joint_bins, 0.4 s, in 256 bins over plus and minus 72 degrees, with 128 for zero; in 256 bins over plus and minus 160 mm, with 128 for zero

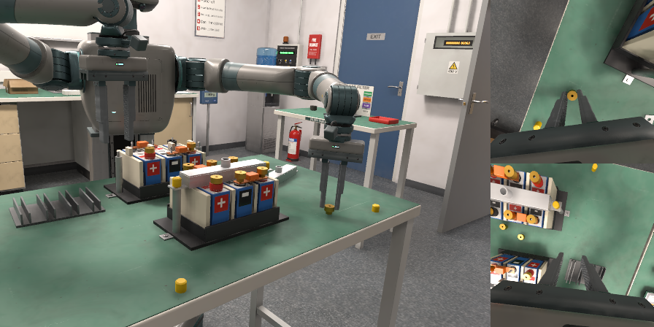R joints 111 32 -97 101 -72 91 -127, 585 -138 203, 0 0 -100, 26 -97 0, 44. L joints 91 40 -95 70 -88 86 -15, 733 352 35, 0 0 -100, -70 -71 0, 25. Torso joints 649. Base. Camera 1440 -287 378, -85 46 -26, 47 88 5

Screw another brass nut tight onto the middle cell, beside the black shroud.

128 128 128 128 128 128 128 88 137 133 131 155 133 137 165 19 128 128 128 128
